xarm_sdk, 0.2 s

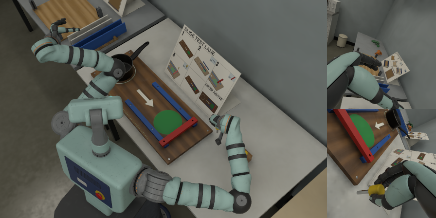R 506 -268 952, 26 -9 -96, 31 95 0, 16, tips 13 26 104, 20 54 105, 5 54 105. L 388 378 1354, 93 -17 -31, -16 -98 8, 81, tips 13 10 103, 18 -89 104, 3 -89 105. Base. Camera -210 -586 2259, 42 37 -83, 57 -82 -8
right.set_servo_cartesian([505.6, -268.2, 952.2, -179.8, 15.7, 161.8])
right.set_gripper_position(168)
right.move_thumb(13.2, 25.6, 103.9)
right.move_index(20.0, 54.4, 105.2)
right.move_middle(5.3, 53.8, 105.1)
left.set_servo_cartesian([387.9, 378.2, 1353.7, 165.2, -71.3, 5.1])
left.set_gripper_position(850)
left.move_thumb(12.7, 10.3, 103.3)
left.move_index(17.8, -89.0, 104.3)
left.move_middle(3.4, -89.5, 105.3)
base.move(0.0, 0.0, 0.0)

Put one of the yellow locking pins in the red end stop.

right.set_servo_cartesian([508.3, -219.1, 951.9, -180.2, 15.8, 161.9])
right.set_gripper_position(6)
right.move_thumb(13.4, 35.6, 100.8)
right.move_index(19.2, 49.6, 104.1)
right.move_middle(4.8, 48.7, 103.4)
left.set_servo_cartesian([387.6, 377.9, 1353.9, 165.0, -71.2, 5.3])
